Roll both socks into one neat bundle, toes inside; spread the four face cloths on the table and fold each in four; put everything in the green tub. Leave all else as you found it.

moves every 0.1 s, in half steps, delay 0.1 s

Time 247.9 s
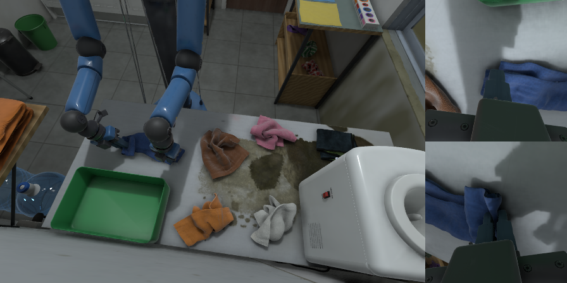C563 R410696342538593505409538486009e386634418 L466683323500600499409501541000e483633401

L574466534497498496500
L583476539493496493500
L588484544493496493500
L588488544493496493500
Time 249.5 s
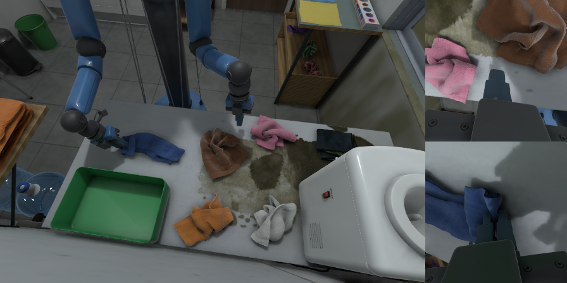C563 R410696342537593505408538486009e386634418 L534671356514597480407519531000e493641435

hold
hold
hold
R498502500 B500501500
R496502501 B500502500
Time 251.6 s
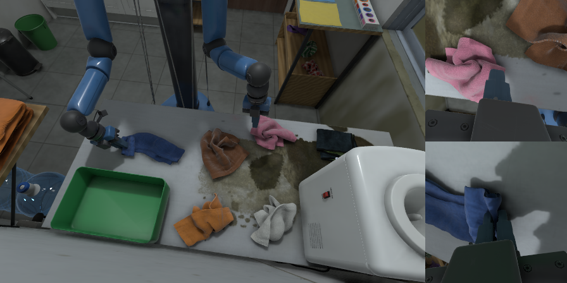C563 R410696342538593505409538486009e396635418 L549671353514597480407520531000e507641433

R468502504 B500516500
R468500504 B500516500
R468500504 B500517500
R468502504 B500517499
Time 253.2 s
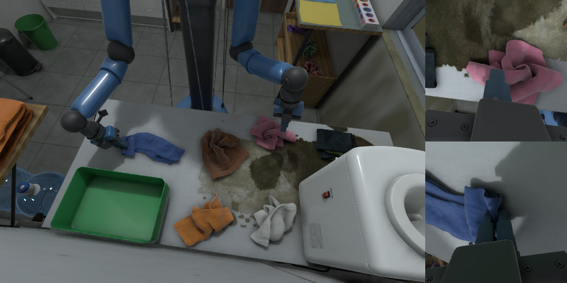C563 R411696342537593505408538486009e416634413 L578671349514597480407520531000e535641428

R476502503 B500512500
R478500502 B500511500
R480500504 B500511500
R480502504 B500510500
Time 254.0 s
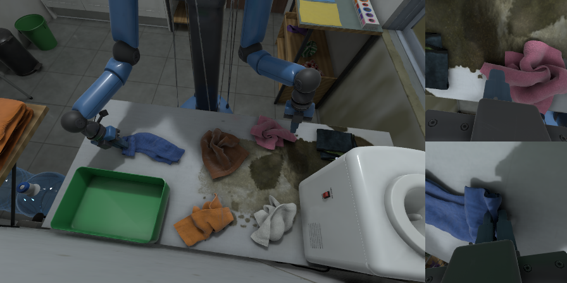C563 R411696342537593505408538486009e422633411 L587671347514597480407520531000e545641427

R490502502 B500505500
R494500501 B500504500
R496500501
B500501500
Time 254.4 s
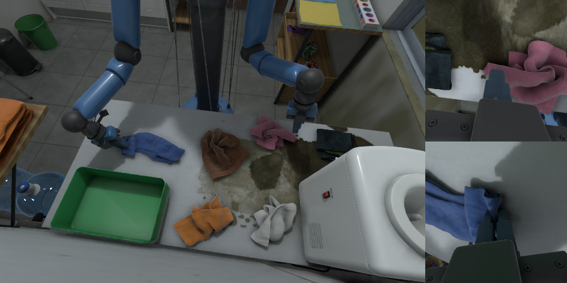C563 R411696342537593505408538486009e423632410 L589671347514597480407520531000e547641427

hold
hold
R504492501499500504500
R508484500498502511500
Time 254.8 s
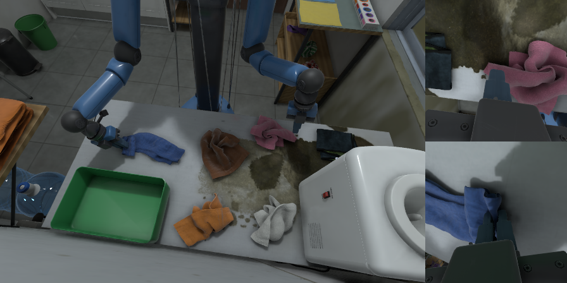C563 R411696342536593505408537486008e424633411 L589671347515597480407520531000e547641427

R515478501499502515500
R516474501497502517500
R520476500496504523500
R521480502498506529500
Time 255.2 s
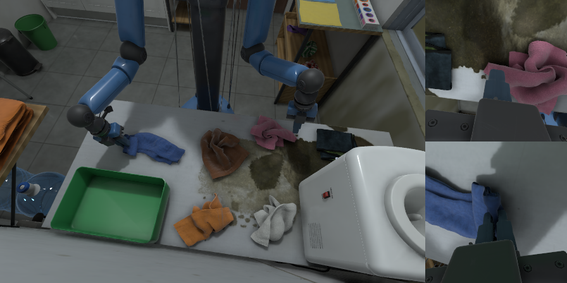C563 R415691342523597503403523488008e429635416 L589671347515597480407520531000e548641427

R523482502498506533500
R527484503497506535500
R527484503497506535500
R525484501497506535500
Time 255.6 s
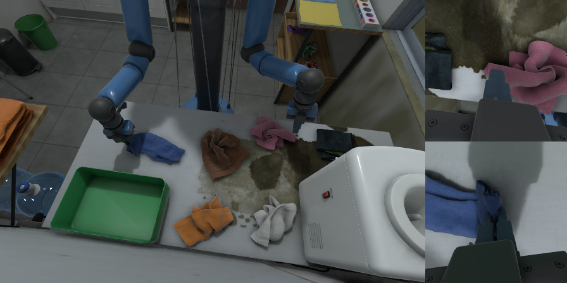C563 R420687342500600500400500492008e434637420 L589671347515597480407520531000e548641427

R525490501497506535500
R523494502497504535500
R519500502499504535500
R518504500499506537500
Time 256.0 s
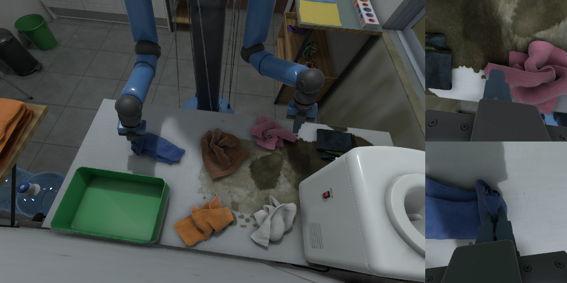C563 R425685343474596499404474496008e440638423 L589671347515597480407520531000e548641427

R518504500499506537500
R519504502499504535500
R517504503499504535500
R516506501500504533500
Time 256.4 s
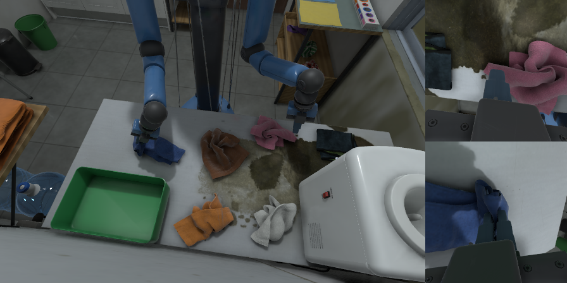C563 R429687343445584500416445500008e445638421 L589671347515597480407520531000e547641427

R521512502501504524500
R525518501499504516500
R521518502500504510500
R515514501501504506500
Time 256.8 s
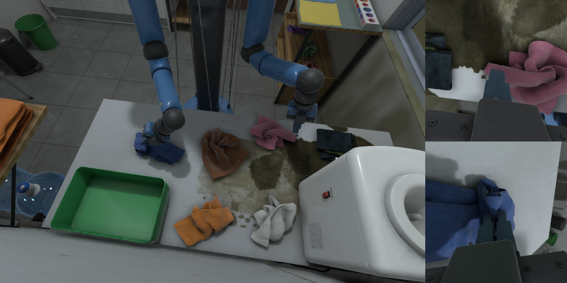C563 R434689343434575502425434502008e448637419 L589671347515597480407520531000e547641427

R509508502500502502500
hold
hold
hold
R492494500499500506500
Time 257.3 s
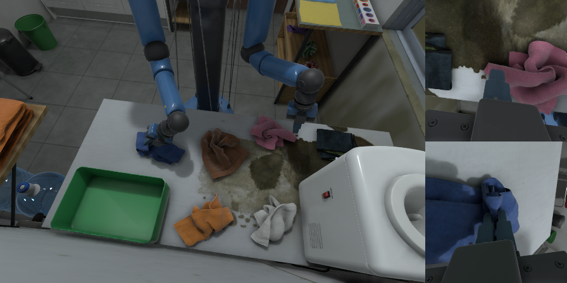C563 R435691343433574503426433503008e449636417 L589671347514597480407520531000e547641427

R482488500500500512500
R467488500501500514500
R457492500501500516500
R453498501500500518500
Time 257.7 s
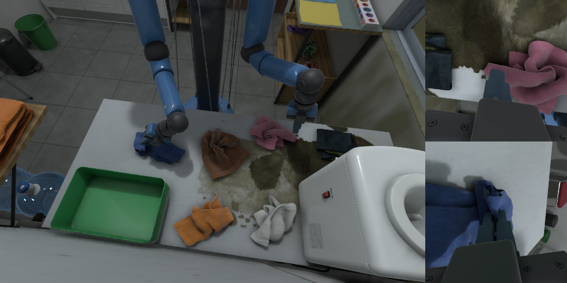C563 R431689343428570503430428503008e449636417 L589671347514597480407520531000e548641427

R457502500500500518500
R476512501501500514500
R498516498500500508500
R514512499501500504500
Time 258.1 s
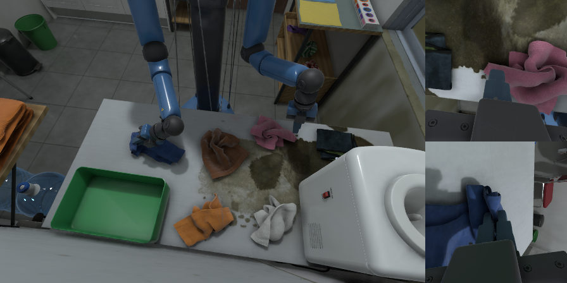C563 R423691343420560503440420503008e449636416 L589671347515597480407520531000e547641427

R525508501500500502500
R527504501
R525502501
R520502500
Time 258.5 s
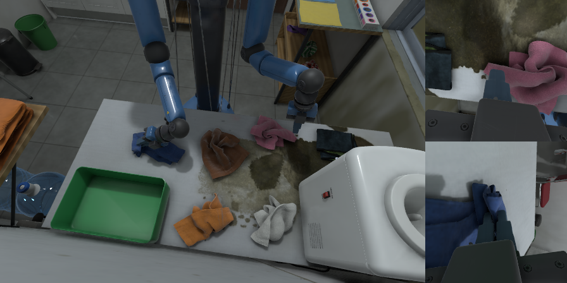C563 R427692343419559503441419502008e450635414 L589671347514597480407520531000e548641427

R516502501
hold
R502500500
hold
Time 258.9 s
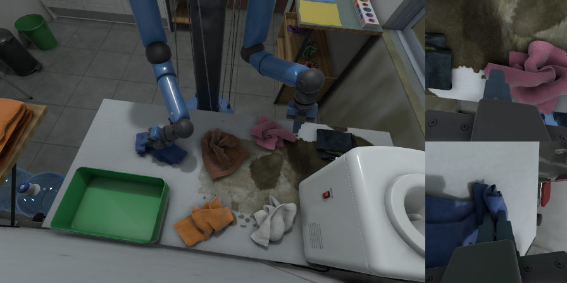C563 R431693343419559503441419503008e452634413 L589671347514597480407520531000e547641427

hold
R496492501
R492484500
R484476501
R478474500
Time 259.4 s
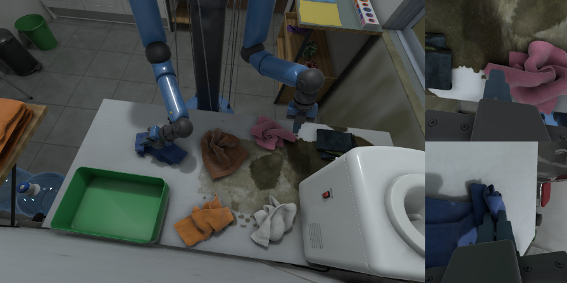C563 R430691343419559503441419502008e451635414 L589671347514597480407520531000e548641427

R478478500
R482484502
hold
hold
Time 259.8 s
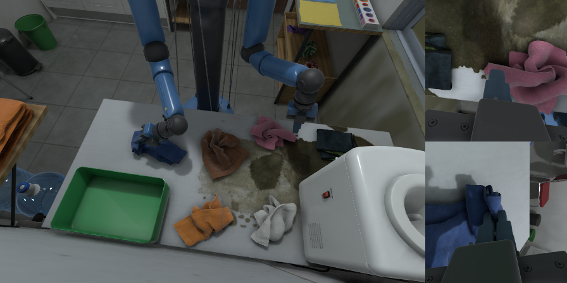C563 R425686344419559503441419502008e449636417 L589671347514597480407520531000e548641427

R500498498
hold
hold
hold
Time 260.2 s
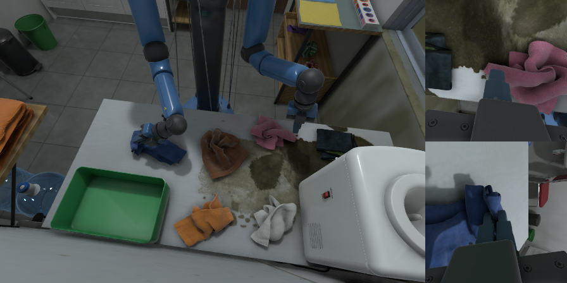C563 R425686343419559503441419502008e449636416 L589671347514597480407520531000e548641427

hold
R494498501500500508500
R488496500501500516500
R482492500501500526500
R480490500500500533500
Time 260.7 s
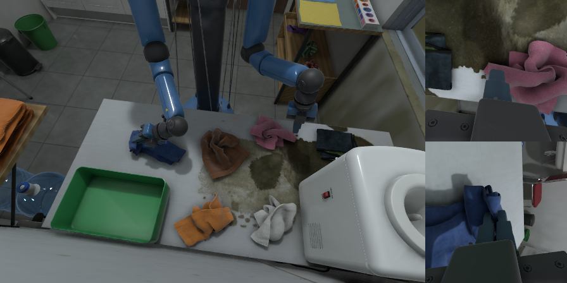C563 R422685343413549504451413502008e450635415 L589671347514597480407520531000e547641427

R480494500500498533500
R484500501502498528500
R492508502502500520500
R502514500
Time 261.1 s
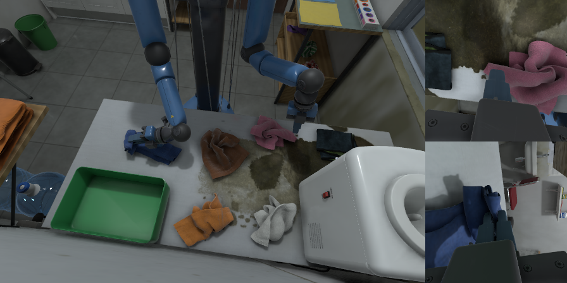C563 R419685343405531503469405501008e451634411 L589671347514597480407520531000e547641427

R514514499
R525508501499500496500
R525504501499500494500
R518502500
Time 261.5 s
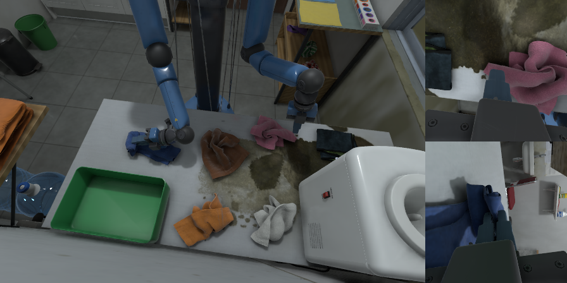C563 R423687343405531504469405501008e454632408 L589671347514597480407520531000e547641427

hold
hold
hold
hold
hold
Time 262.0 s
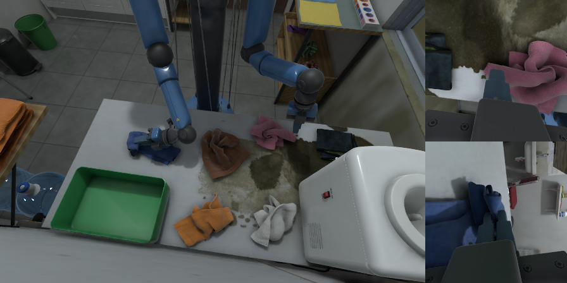C563 R424688343405532504468405501008e455631407 L589671347514597480407520531000e548641427

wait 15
R498500500500500492500
R496498501501500484500
R492498502499498476500
R490498500498498470500
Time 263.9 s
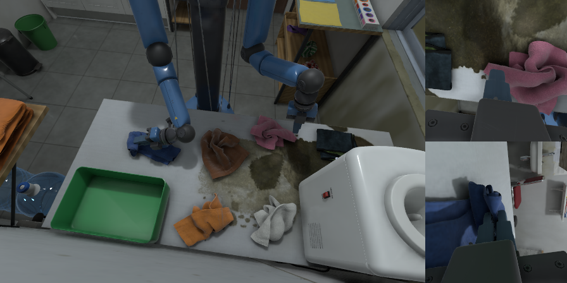C563 R424688343408538504462408501008e453633410 L589671347514597480407520531000e548641427

R490496500500498467500
R490496500500498467500
R490498500500496467500
R487500498499496465500
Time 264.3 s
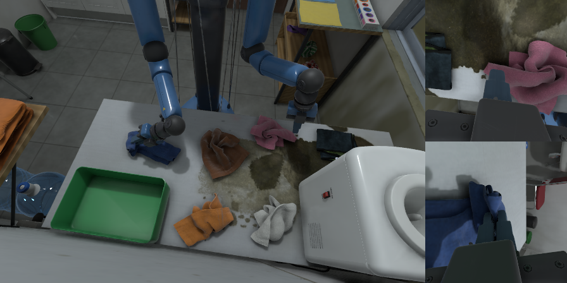C563 R421687343421562501438421501008e447637419 L589671347514597480407520531000e548641427

R487502498499498465500
R488502500501496465500
R488502500502496467500
R487504498502496467500
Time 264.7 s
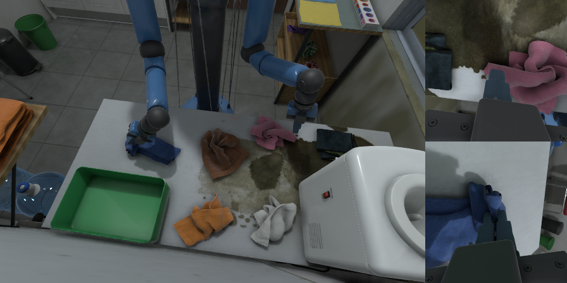C563 R419687343440580499420440499008e443638423 L589671347514597480407520531000e548641426

R487504498501496465500
R485504499501496465500
R485502499502496467500
R487502498502496467500
